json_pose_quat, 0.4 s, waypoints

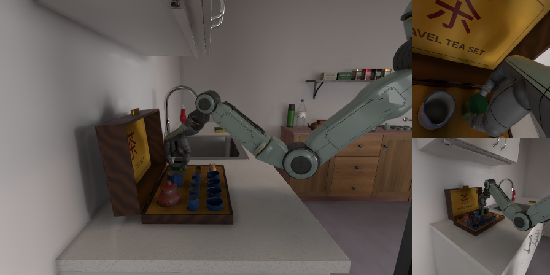R 758 -167 74, 0 3 -100, 87 -50 -1, 22, tips 19 27 148, 20 83 150, 8 55 75, -13 52 67. Base. Camera 628 582 354, 3 -97 -23, -100 -3 0
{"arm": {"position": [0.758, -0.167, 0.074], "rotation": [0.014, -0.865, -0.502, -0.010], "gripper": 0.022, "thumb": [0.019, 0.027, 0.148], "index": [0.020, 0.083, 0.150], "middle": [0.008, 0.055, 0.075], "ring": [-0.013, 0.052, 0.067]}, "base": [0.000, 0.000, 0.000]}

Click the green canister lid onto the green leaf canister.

{"arm": {"position": [0.757, -0.167, 0.072], "rotation": [0.016, -0.864, -0.502, -0.008], "gripper": 0.023, "thumb": [0.019, 0.026, 0.147], "index": [0.020, 0.084, 0.149]}}
